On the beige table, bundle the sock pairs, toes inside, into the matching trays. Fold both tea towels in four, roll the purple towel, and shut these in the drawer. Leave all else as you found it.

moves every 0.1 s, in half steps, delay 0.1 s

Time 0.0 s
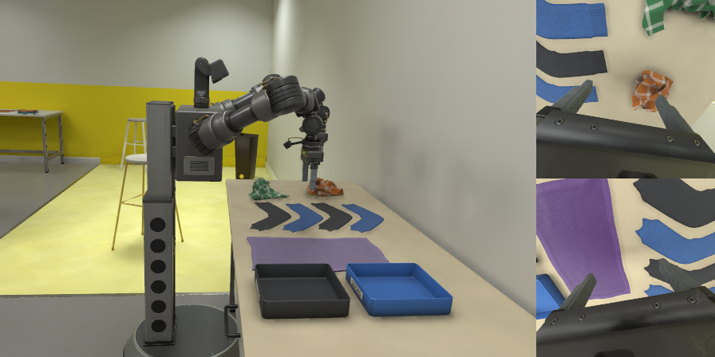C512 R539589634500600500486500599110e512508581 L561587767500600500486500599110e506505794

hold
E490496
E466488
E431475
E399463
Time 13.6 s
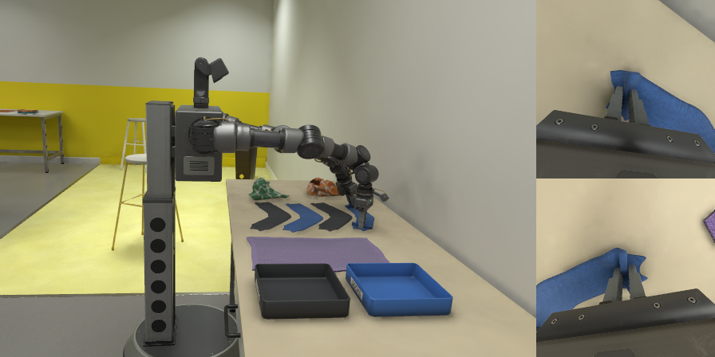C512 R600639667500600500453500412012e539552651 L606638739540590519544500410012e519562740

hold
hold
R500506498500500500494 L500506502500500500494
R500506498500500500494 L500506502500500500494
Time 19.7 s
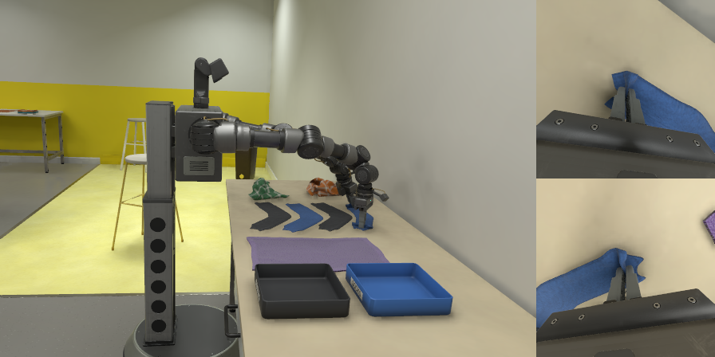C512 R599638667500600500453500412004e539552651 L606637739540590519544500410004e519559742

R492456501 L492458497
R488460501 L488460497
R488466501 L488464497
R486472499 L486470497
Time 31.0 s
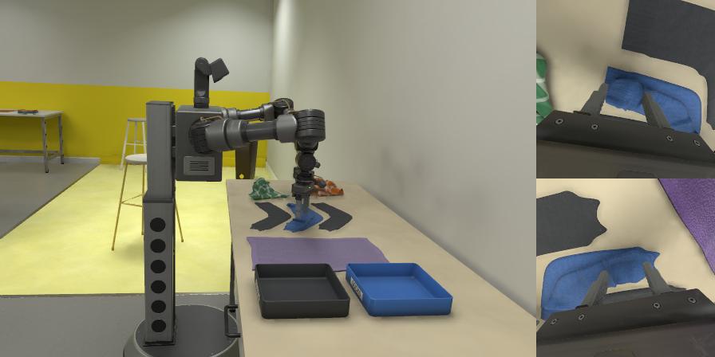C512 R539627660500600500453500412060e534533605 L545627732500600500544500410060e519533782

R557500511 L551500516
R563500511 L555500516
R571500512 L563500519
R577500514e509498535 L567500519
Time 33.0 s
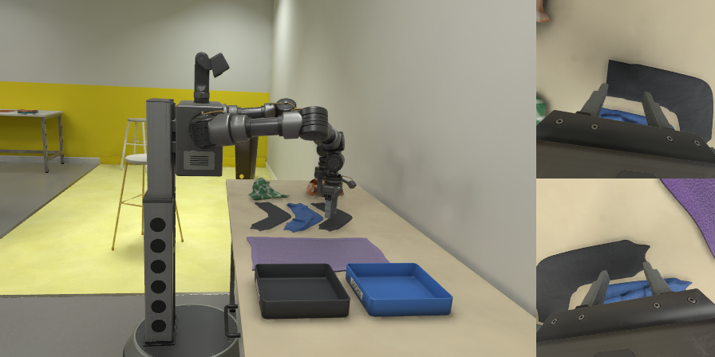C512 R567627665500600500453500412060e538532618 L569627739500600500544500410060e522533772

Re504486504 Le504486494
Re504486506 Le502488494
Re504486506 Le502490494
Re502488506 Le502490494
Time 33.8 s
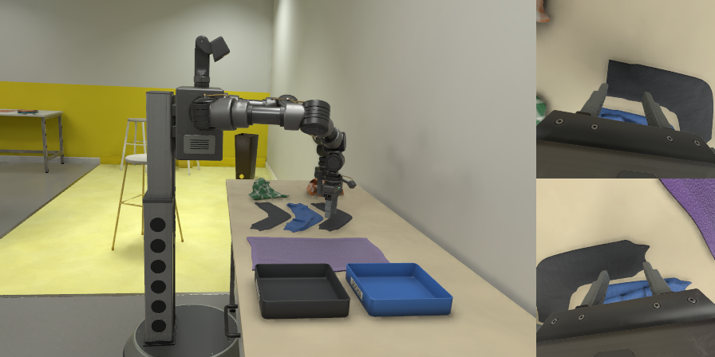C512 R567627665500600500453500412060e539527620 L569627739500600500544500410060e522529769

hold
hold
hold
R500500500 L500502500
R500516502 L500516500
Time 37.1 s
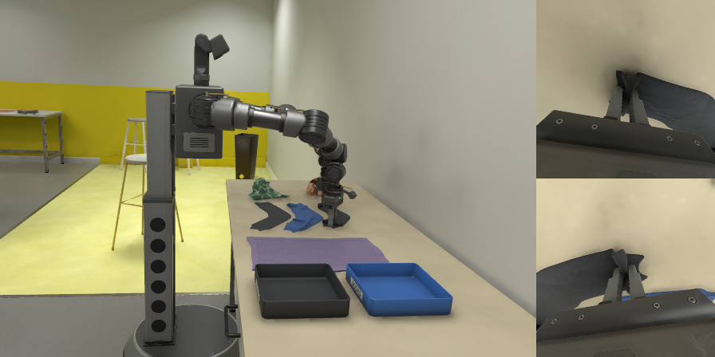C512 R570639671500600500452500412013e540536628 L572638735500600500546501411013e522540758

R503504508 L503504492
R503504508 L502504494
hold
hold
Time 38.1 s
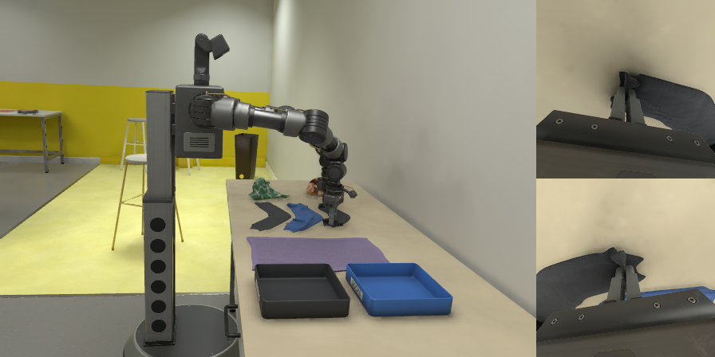C512 R570637672500600500452500412005e540536630 L573637733500600500546501411005e521541756

R494456498 L492454499
R490458497 L490458499
R490462499 L490462499
R490466499 L490466499
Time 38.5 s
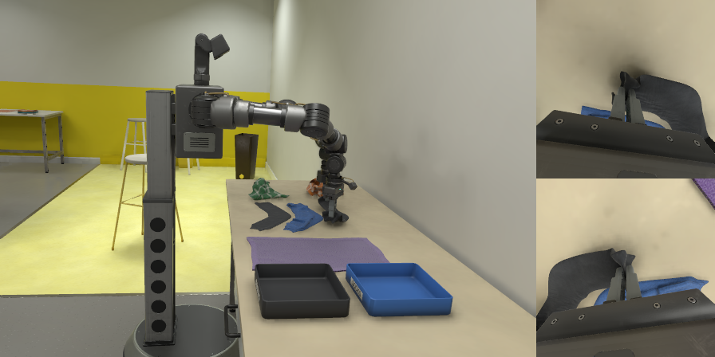C512 R569629672500600500452500412005e540530628 L571629733500600501546500411005e522534760

R488470499 L488468499
R478472496e499472484 L478472498
R466474497 L468474495
R452474494 L452474494
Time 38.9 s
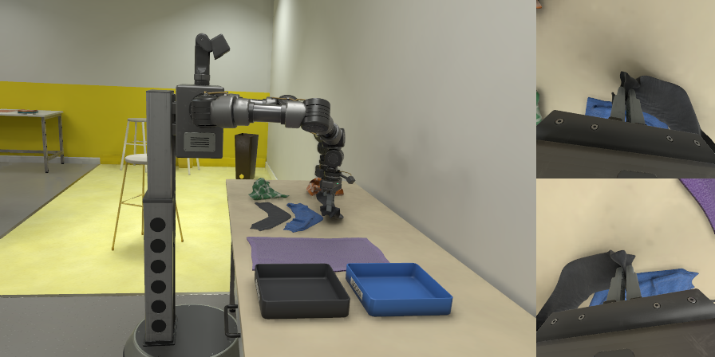C512 R566623672500600500452500412005e540525625 L568623733500600500546501411005e523528765

R436476493 L436476493
R424476492 L424478494
R414478491 L416478491
R411482489 L412482491
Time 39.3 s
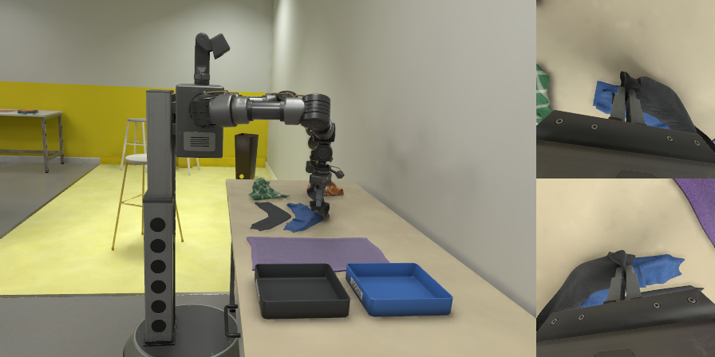C512 R554618670500600500452500412005e539521619 L556618732500600500546500411005e522524774

R412484491e494486479 L414484491
R417490489 L418490492e496492528
R424494492 L426494492e497492516
R432498493 L434498493
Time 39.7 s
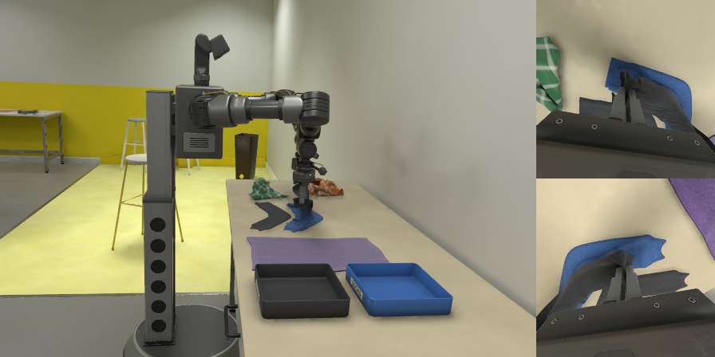C512 R537615668500600500452500412005e538519614 L540616730500600500546500411005e521522781

R436508493 L438508493
R438514493 L440514493
R438522495 L440522493
R440526495 L440528493
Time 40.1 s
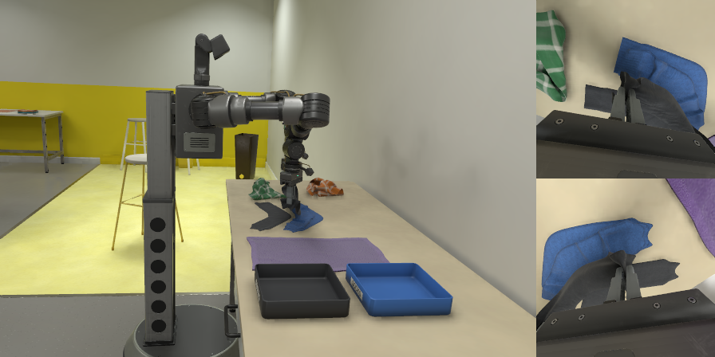C512 R524617667500600500452500412005e538520614 L528617728500600500546500411005e521522783

R442530495 L442530493
R444534494 L444534494
R448536494 L450536494
R454536494 L454538496
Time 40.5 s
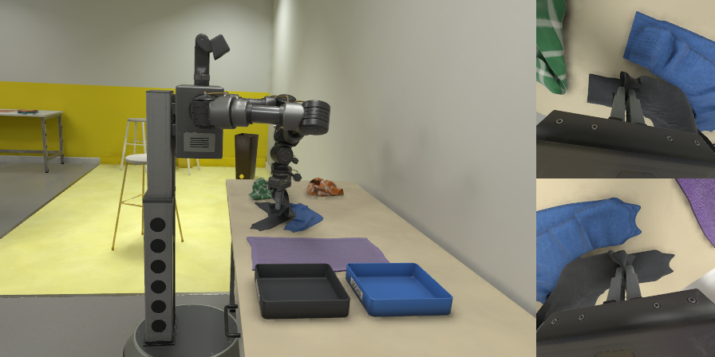C512 R513623666500600500452500412005e539527617 L517623727500600500546500411005e521528782

R458536495 L460534497
R466534495 L468532497
R474528498 L474528496
R486518499 L484518497
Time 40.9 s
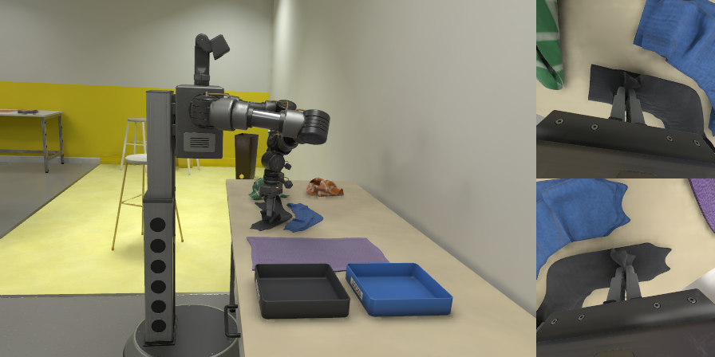C512 R506630665500600500452500412005e539535620 L509630726500600500546500411005e521534780

L492508499
hold
hold
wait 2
R494508500e499502510 L496508500
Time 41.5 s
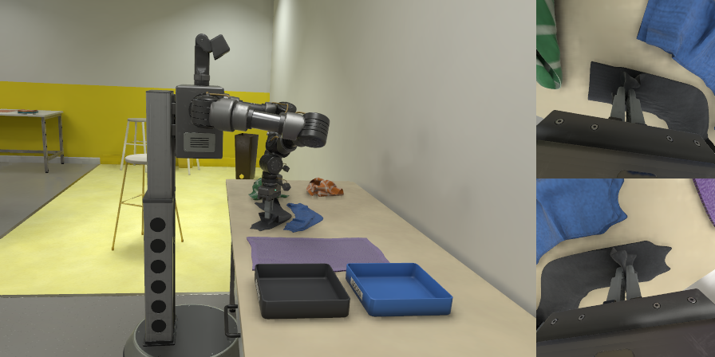C512 R505632665500600500452500412005e539538621 L508632726500600500546500411005e521537779

R490516499 L492516499
R488522499 L488522499
R490522499 L490522499
R492522497 L492522497
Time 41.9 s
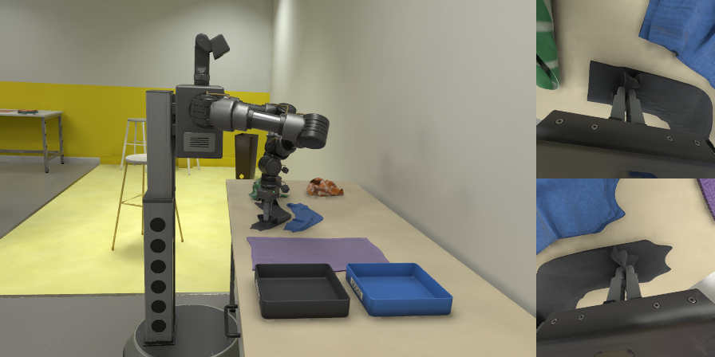C512 R503634664500600500452500412005e539539622 L507634726500600500546501411005e521539778

R494520498500500498508 L494520500500500500508
R494512496 L494512504e500504500
R494506494500498500515 L493506508500500500515
R495500492 L495500510
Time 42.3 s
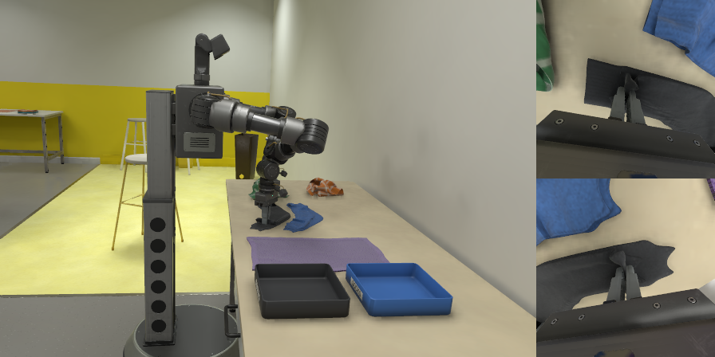C512 R502638664500600500452500412009e538543622 L505638726499600500546501411012e520542778

R495500490500500500510 L495500510500500500510
R495500490 L495500512
R495500490500500500510 L495502512500500500510
R495500490 L495502512
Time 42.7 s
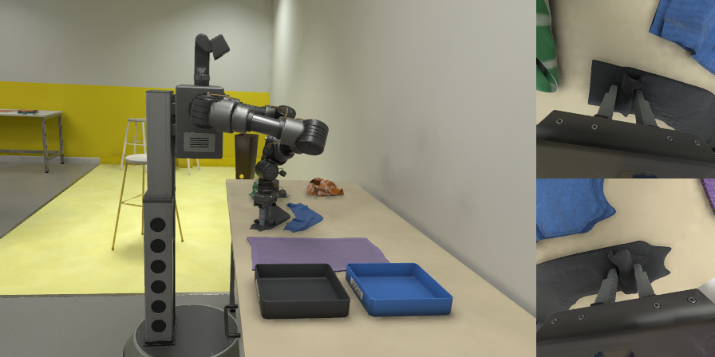C512 R501638662500600500453500412030e538544621 L505638728500600500546500411030e520542779

R495500490500500500510 L495500510500500500510
R495500490 L493500509
R495500490500500500510 L493500509500500500510
R493502489 L495502512
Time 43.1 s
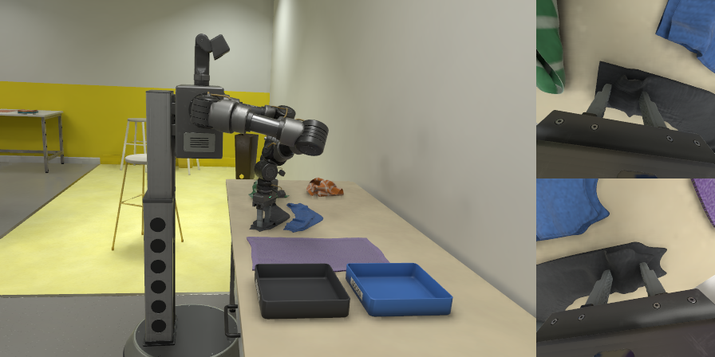C512 R500638660500600500453500412050e538544619 L504638730500600500546500411050e520542781

R495502490 L495500510
R496500494
L498500504
hold
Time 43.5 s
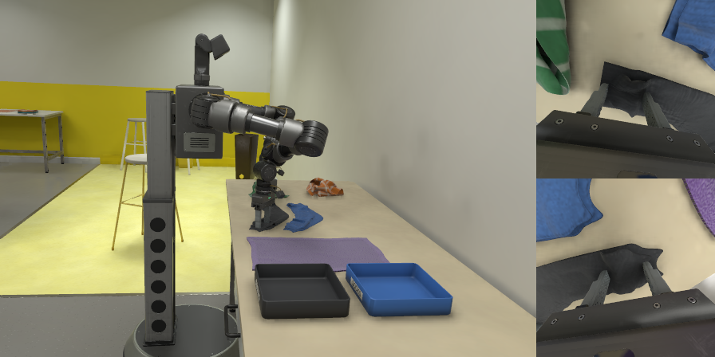C512 R499638658500600500453500412059e537544617 L503638731500600500546500411059e520542783

hold
hold
R498486498 L500486500
R498472498 L500468502
R498464496 L500458502
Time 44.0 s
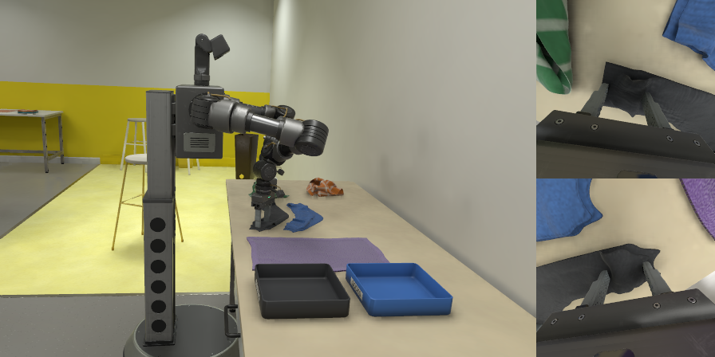C512 R499636658500600500453500412059e537544617 L503636732500600500546500411059e520541783

R498468494 L500456504
R498474494 L500458506
R496478494 L499456508500502500500
R497482492e503462512 L501456512500508500500
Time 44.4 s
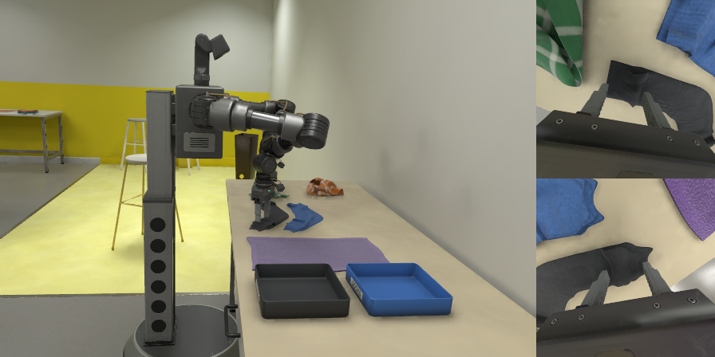C512 R499630657500600500453500412059e538538617 L502628733500600500546500411059e520535784

R493484491e510440527 L504456520500514500500
R487490491500498502500e511400567 L511456535500518500500
R493490485500500502500e505382589 L516456549500520500500
R503492486e499410568 L521458564500520500500
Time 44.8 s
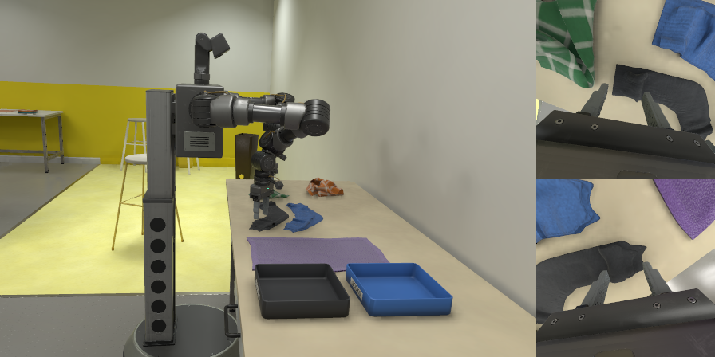C512 R497628655500600501453500412059e540527623 L504619737500600500537500407059e519526789

Re496454530 L525458570500518500500
L518472548500512500500
R500502498500500500500
hold
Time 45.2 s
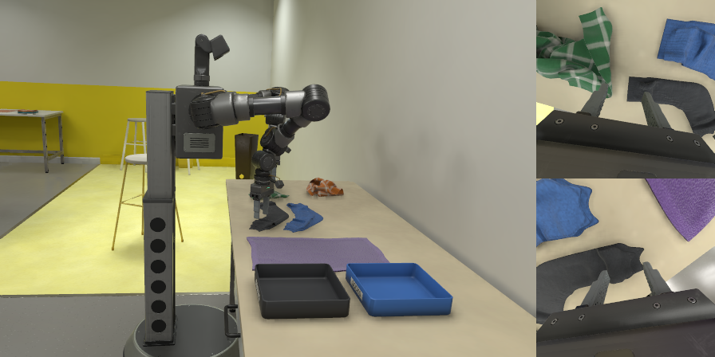C512 R497627654500600500453500412059e540515632 L508613749500600500527500404059e514519803

hold
R500500500
B496500500
B483500500
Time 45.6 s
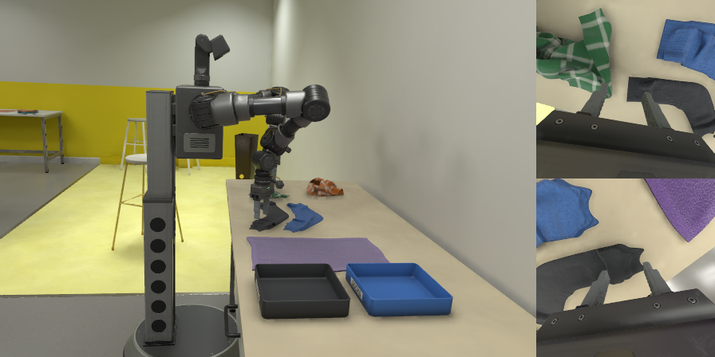C512 R498627654500600500453500412059e540515632 L508613748500600500527500404059e514519803

B468500500
B457500500
B456500500
B465500500
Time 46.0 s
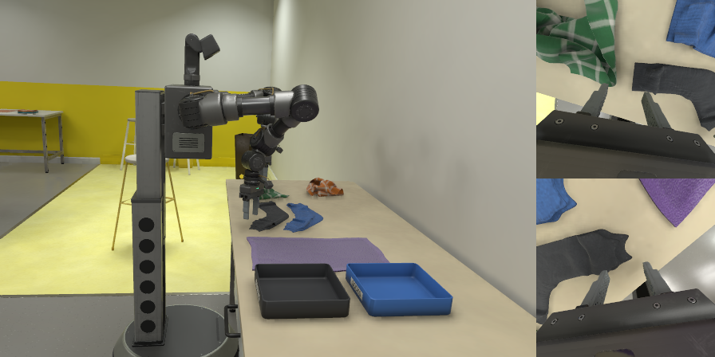C512 R484627652500600500453500412059e529515631 L494613746500600500527500404059e503519801

B481500500
hold
hold
hold
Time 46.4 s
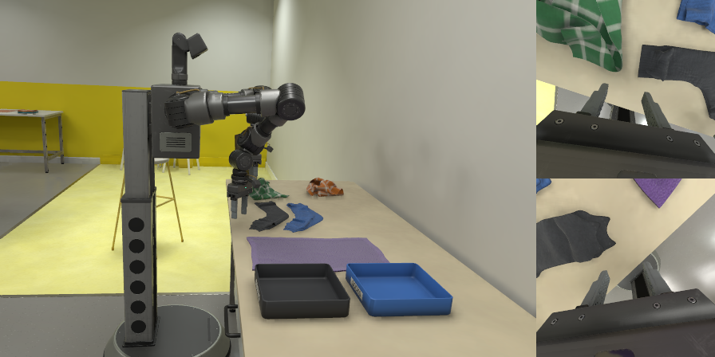C512 R477627651500600500453500412059e519515629 L487613745500600500527500404059e493519800

hold
hold
hold
hold
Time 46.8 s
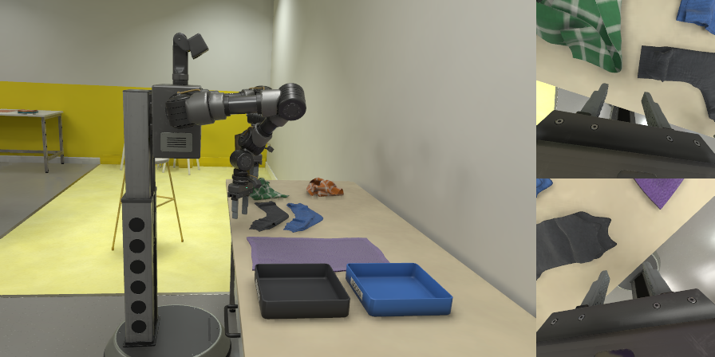C512 R477627651500600500453500412059e519515629 L487612745501600500527500404059e494519800

hold
hold
hold
R526504504502500498496e497512460
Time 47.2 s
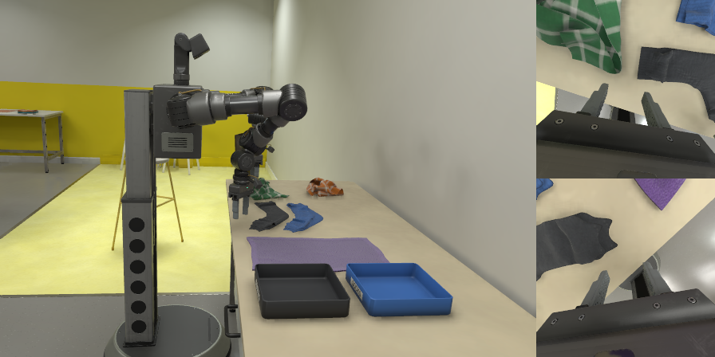C512 R477627651500600500453500412059e519515629 L488613745500600500527500404059e494519800

R555512510502500498491e496522423
R571518512504500498500e493532409
R567518509504500498488e490538419
R558516509e489542433
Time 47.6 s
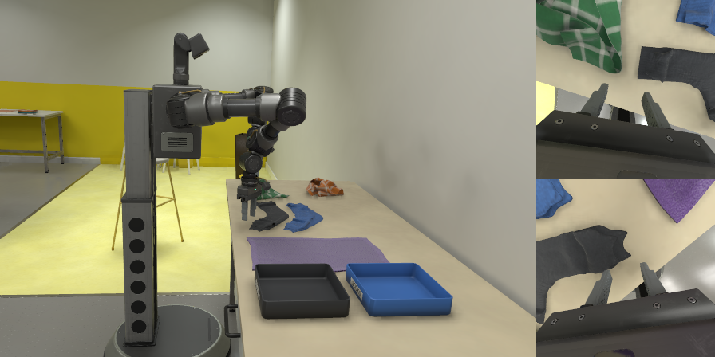C512 R487629653501600502453502412046e519518618 L488613745500600500527500404059e494519800

R546516508502500498495e490542449
R534514507502500496500e491534463 Le500498502
R524518506504500496500e492534471
R514518503e494530479
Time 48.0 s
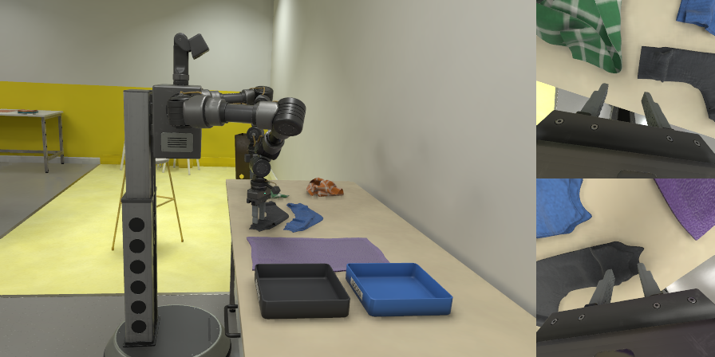C512 R496632654502600504453504412041e517526607 L487613745500600500527500404059e494519800

R504520500e495532486
R502516502e497528490
R498518502e495534492
R500516502e495530492
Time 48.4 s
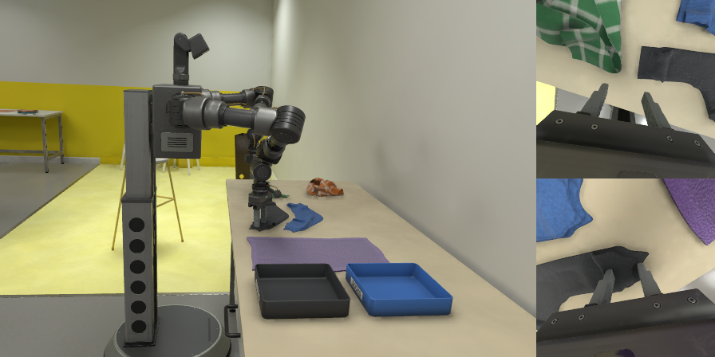C512 R497636654503600505453505412041e516532604 L487613745500600500527500404059e494519800

R500518500500500500496e494528494
R502512502e498514500
R502506504500500500490e500508504
R502504506
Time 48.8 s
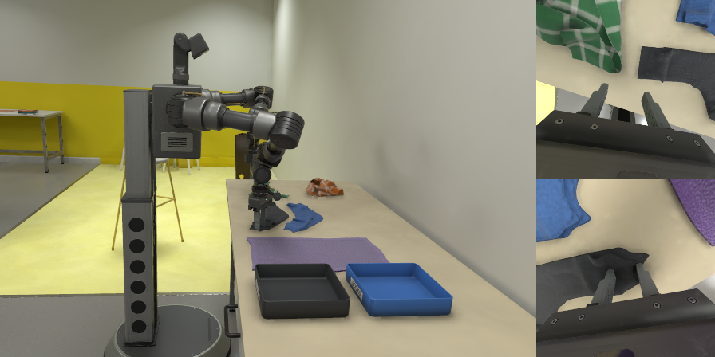C512 R497638655503600505453505412032e515537603 L487613745500600500527500404059e494519800

R502504506500500500495
R504504504
R504504504500500500496
R504504506
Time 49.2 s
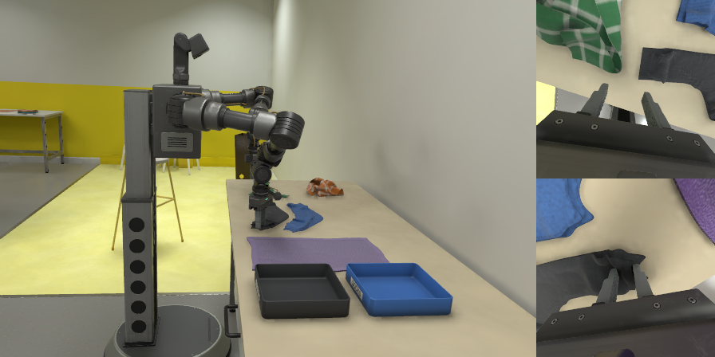C512 R498638656503600505453505412023e515537604 L487613745500600500527500404059e494519800

R502504506500500500495
R504504506
R504504504500500500495
R504504506
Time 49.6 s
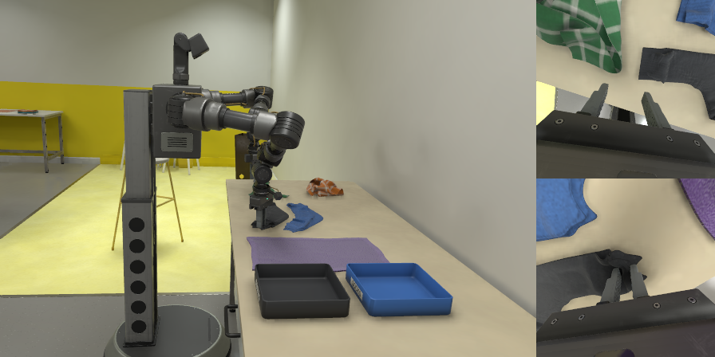C512 R498638657503600505453506412013e516537605 L487613745500600500527500404059e494519800

R502504506500500500493
R504504506500500500493
R504504506
hold
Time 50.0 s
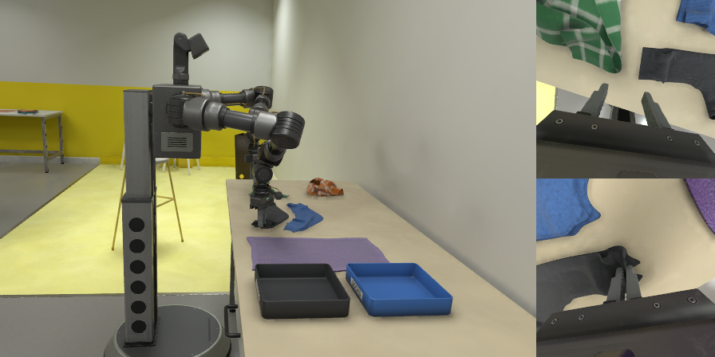C512 R499638658503600505453506412005e516537606 L487613745500600500527500404059e494519800

hold
hold
R500498502494500506500
R500490502487500507500
R502486504483500509500
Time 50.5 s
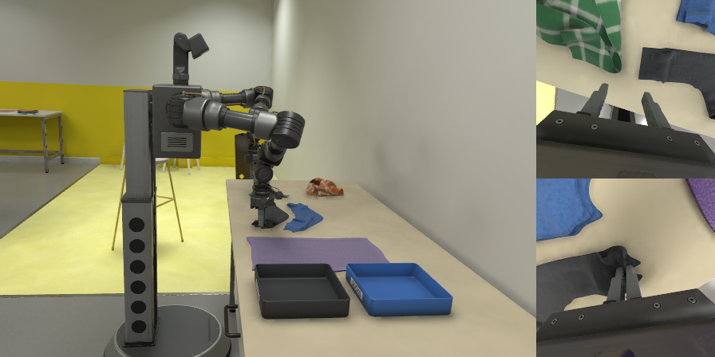C512 R499638658502600504453504412005e516536607 L487613745500600500527500404059e494519800

R504482504483500509500
R504482506483500509500
R503480508483500511500
R505482510479500512500
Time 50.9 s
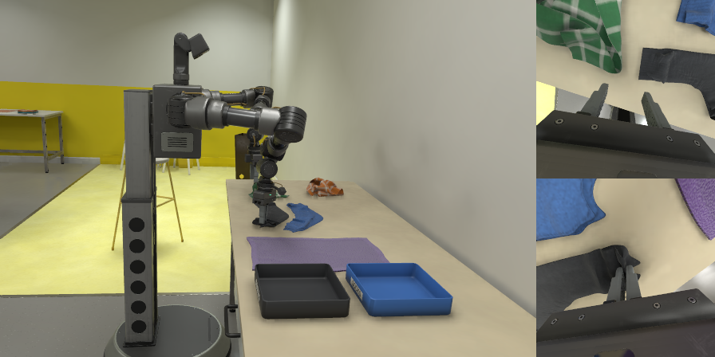C512 R499635659496600493453492412005e519533616 L487613745500600500527500404059e494519800

R507482515475500514500
R511482519473500514500
R512482521473500512500
R507488515481500509500
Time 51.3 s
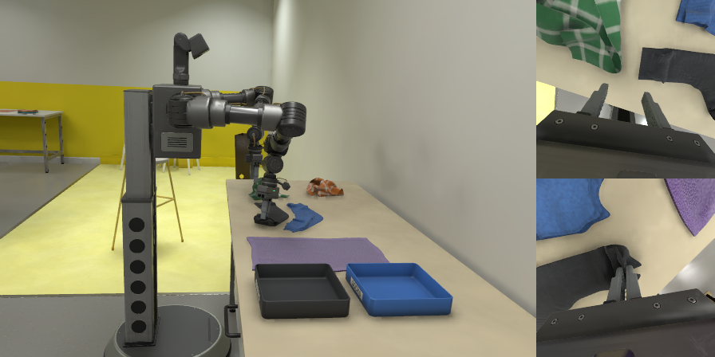C512 R501632662488597477454474415004e520529629 L487613745500600500527500404059e494519800

R502496506
hold
hold
R500500500
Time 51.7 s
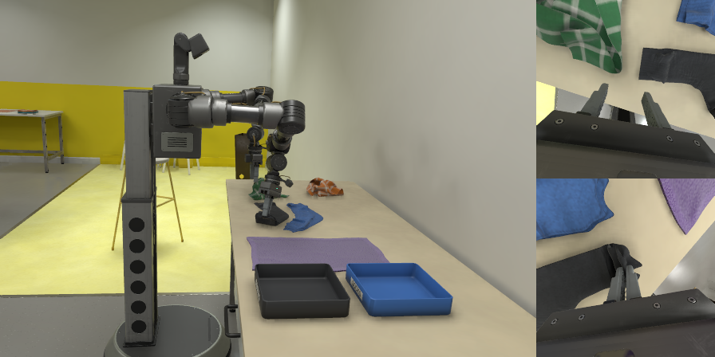C512 R502630664484594469456466417004e520529637 L487613745500600500527500404059e494519800

R500500504
R505500514492500505500e499486544
R512500523481500511500e491486584
R518498529475500514500e484492605
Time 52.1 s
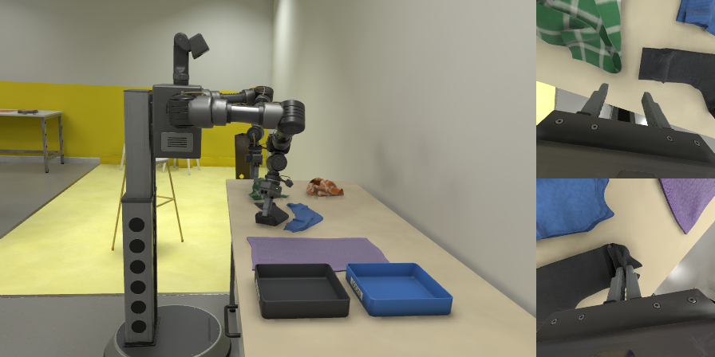C512 R502630664483593468456464418004e520528639 L487613745500600500527500404059e494519800

R516498531475500514500e482500605
R514498527475500514500e474502606
R512502521475500512500
R511504519479500510500
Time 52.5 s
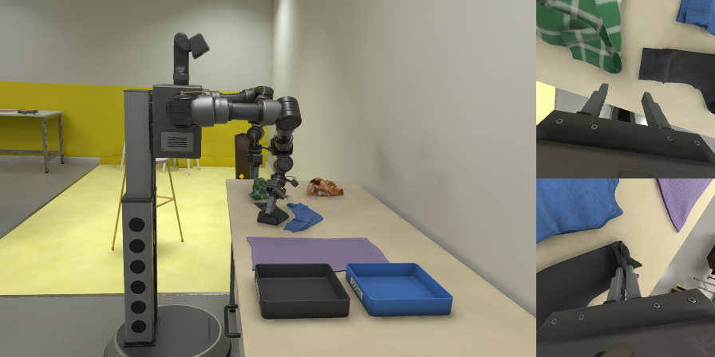C512 R505630670475585453460447425004e516527659 L487613746500600500527500404059e494519800

R511506519485500507500
R511512517488498505500
R509516515490498505500
R507518513489500507500
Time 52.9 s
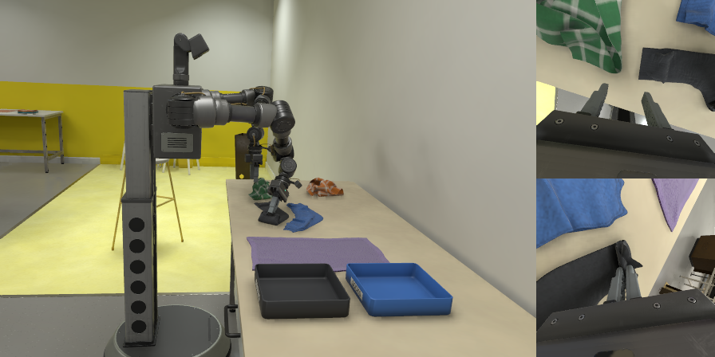C512 R507631674470577444463436432004e511533674 L487613745500600500527500404059e494519800

R505516510490500505509
R503510508
R500502504498500500515
R500496500500500500500
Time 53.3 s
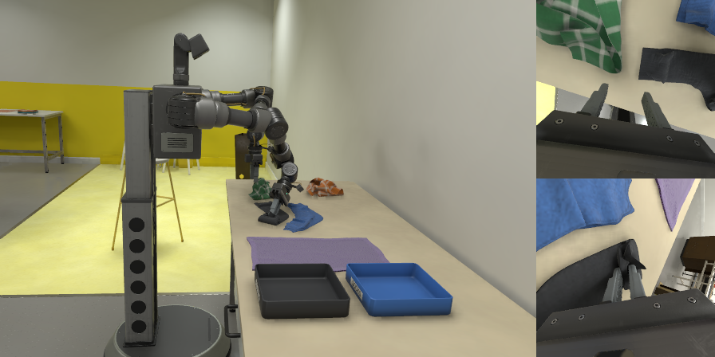C512 R508634676468572439466431436013e505540683 L487613745500600500527500404059e494519800

R500492500
R504486504506500496500
R505480508513500493505
R507476509517500489500
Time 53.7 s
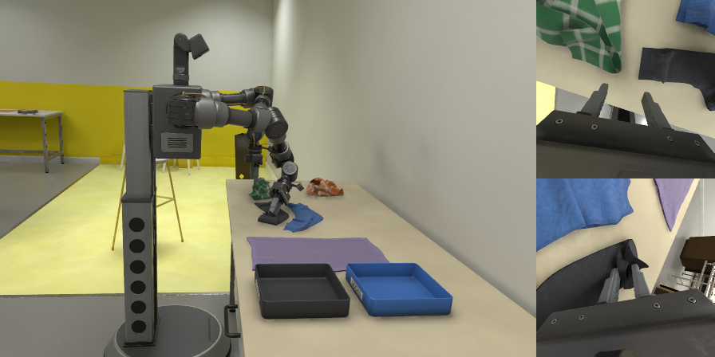C512 R508633676468573440466432436022e506538682 L487613745500600500527500404059e494519800

R503478508519500489503
R504478506519500489500
R504482506519500489505
R502484504523500490500
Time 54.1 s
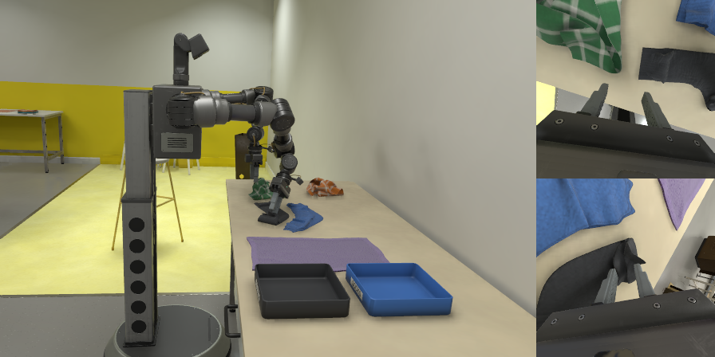C512 R510629678474582449461442428030e512529672 L487613745500600500527500404059e494519800

R500488502527500488505
R498488496529500484500
R497490492529500484505
R493488489529500484500
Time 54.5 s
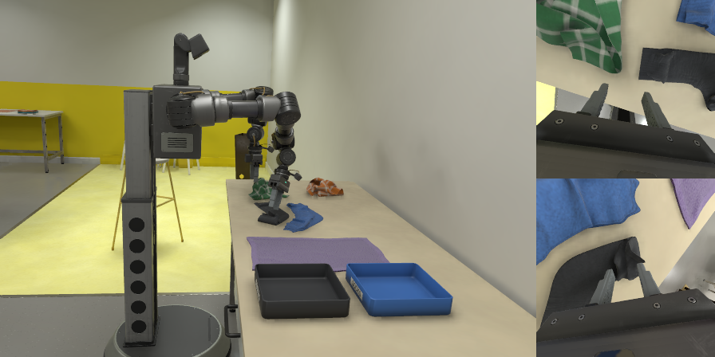C512 R510626678481591463457459420040e517522658 L487613745500600500527500404059e494519800

R491490485529500486505
R487490481529500486500
R488492477529502484505
R486494473529502484500
